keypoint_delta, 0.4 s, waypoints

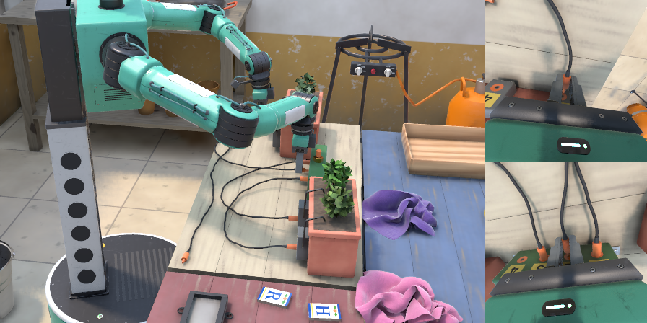R 186 1019 1749, -2 99 -10, 15 10 98, 13. L 88 1016 2104, 14 99 -3, 17 1 99, 13. Base. Camera 1066, 0 50 87, 100 -1 0

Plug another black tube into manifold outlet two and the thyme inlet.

R510499498502501515498498490 L500500499498500489502500515 B500500500
